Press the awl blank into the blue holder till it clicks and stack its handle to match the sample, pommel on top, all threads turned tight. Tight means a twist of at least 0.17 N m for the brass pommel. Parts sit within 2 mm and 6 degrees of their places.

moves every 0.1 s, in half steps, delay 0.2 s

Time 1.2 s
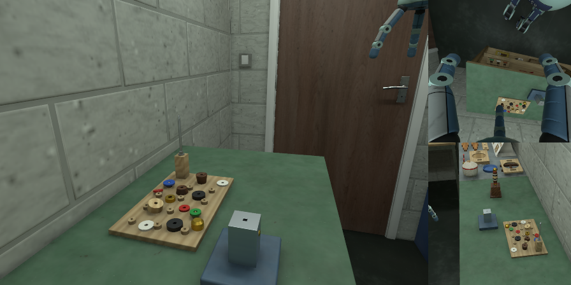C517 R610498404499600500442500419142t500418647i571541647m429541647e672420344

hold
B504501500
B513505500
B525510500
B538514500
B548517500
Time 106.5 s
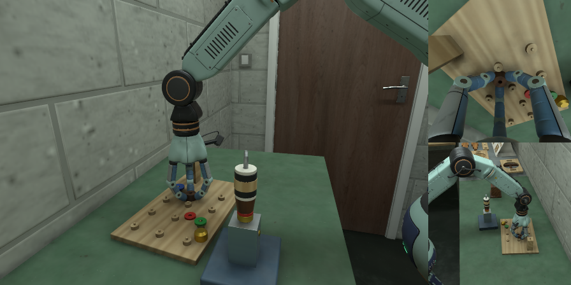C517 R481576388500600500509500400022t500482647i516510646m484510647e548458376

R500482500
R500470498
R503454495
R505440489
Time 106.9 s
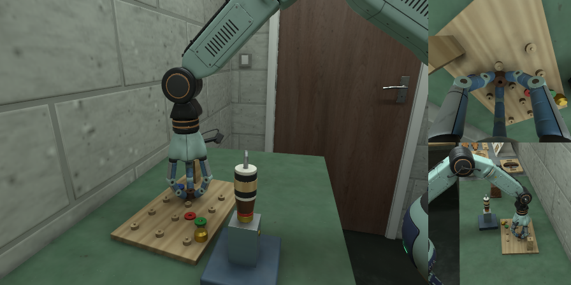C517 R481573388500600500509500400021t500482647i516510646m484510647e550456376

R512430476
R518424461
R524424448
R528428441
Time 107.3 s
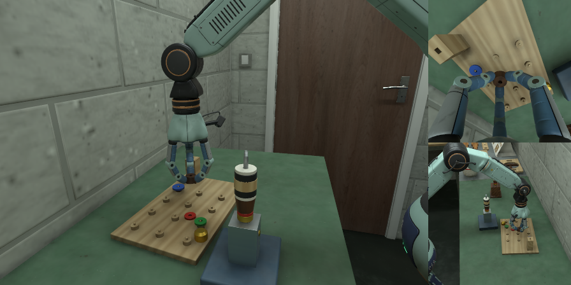C517 R483559384500600500509500400021t500482647i516510646m484510647e557447372

R530428438
R530428438
R530430438
R530432438
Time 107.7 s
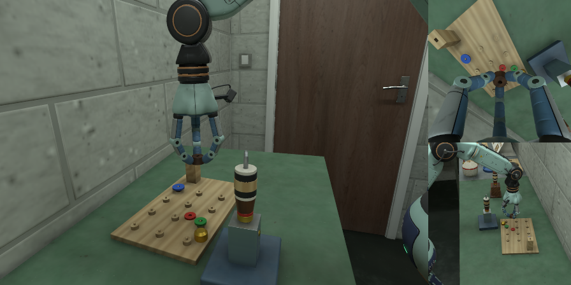C517 R489543371499600500509500400021t500482647i516510646m484509647e568438366

R531434434
R532438430
R533448428
R534458424
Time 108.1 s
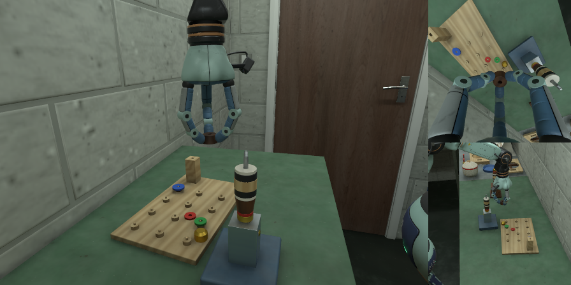C517 R496528357499600500509500400021t500482647i516510646m484509647e578431361

R533472426i490494496m512494494
R531486436
R523494450
R517500465
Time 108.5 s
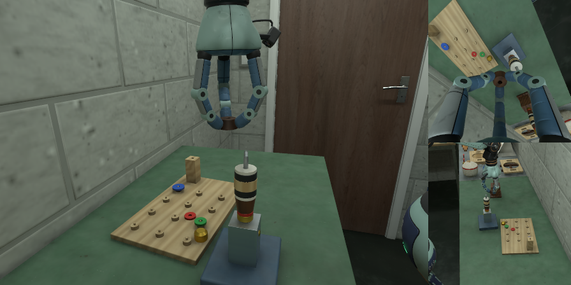C517 R504520341500600500509500400022t500482647i517510646m484510647e585427358

R509502482
hold
hold
hold
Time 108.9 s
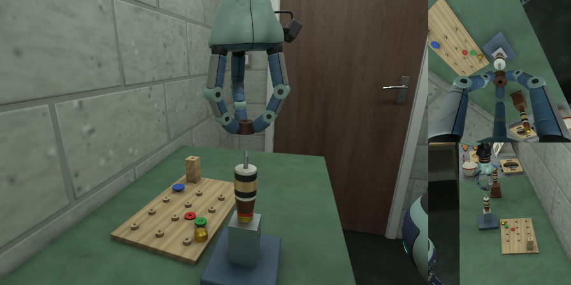C517 R507520334500600500509500400022t500482647i517510647m484510647e586427357

R503518505
R504536507500500498500
R503532505
R502522500i489493494m511493494
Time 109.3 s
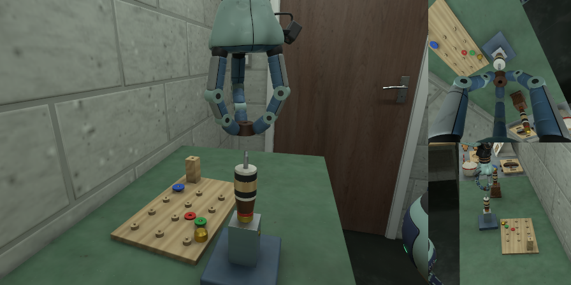C517 R508522335500600500509500400022t500482647i517510647m484510647e585427357

R500518500
R500520500
R500524500
R500524500
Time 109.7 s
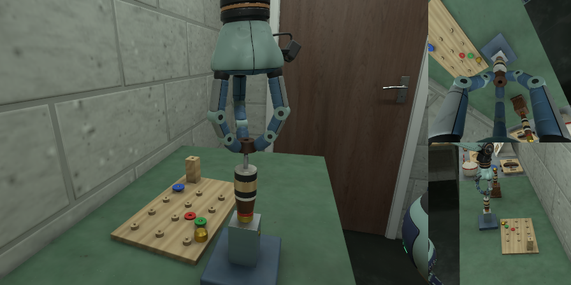C517 R508528335501600500509500400021t500482647i517510646m484510647e583428356

R500522500
R500518500t500506497i492496496m508495496
R500510500t500502499i497499499m503498499
Rt500499500i501501500m499501500
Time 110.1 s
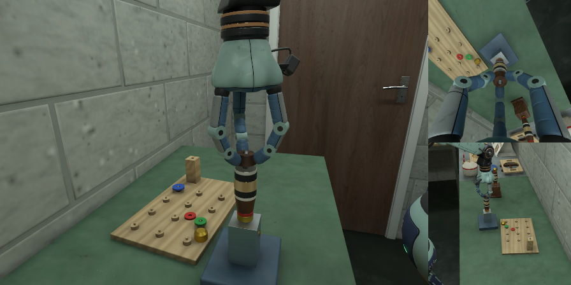C517 R508533335501600500509500400021t500482647i517510646m484510647e582429356

Rt500497500i503501500m497502500
Rt500496500i504502500m496502500
hold
Rt500497500i501501500m498501500
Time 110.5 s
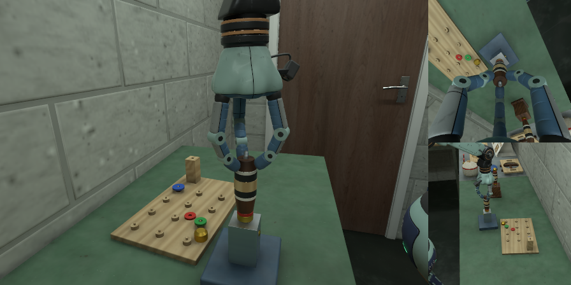C517 R508533335501600500509500400026t500479647i519511647m482511647e581429356

hold
hold
hold
R500482500
R498460501t500501500m501499500
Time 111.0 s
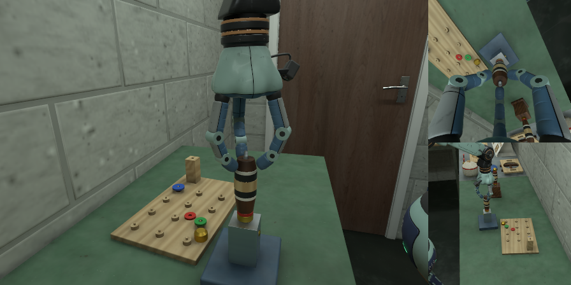C517 R508533335501600500509500400032t500476647i521512647m479512647e582429356

R493448513
R483450527500498500500i499499500
R466470545500494500500t500505498i494497498m505497498
R454496560500490500500t500502500i499499500m501499500
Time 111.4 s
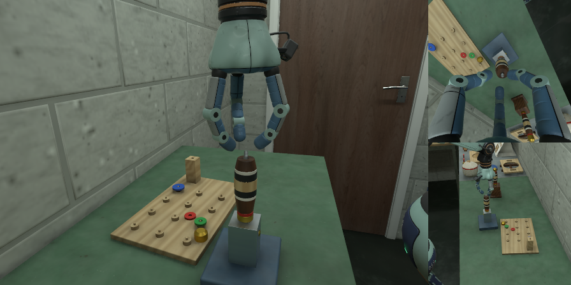C517 R506523338501600500510500400031t500477647i521512647m480511647e584428357

R448528565500486500500i499500500
R453554562500482500500
R459568556502480500500
R463576548501480502500
